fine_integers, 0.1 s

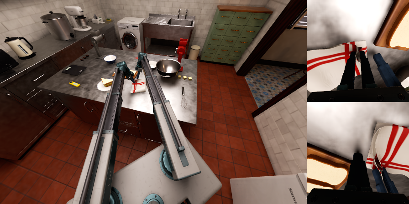R 872 -325 23, 10 27 -96, -94 35 0, 0. L 827 -267 32, 16 -35 -92, 90 -33 28, 11. Camera 29 -39 708, 54 -31 -78, -49 -87 0
87156,-32510,2277,-16551,23719,2412,0,82674,-26718,3155,22854,15269,-917,1074

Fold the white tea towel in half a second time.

87156,-32514,2299,-16555,23726,2381,0,82585,-26692,3157,22835,15269,-966,571
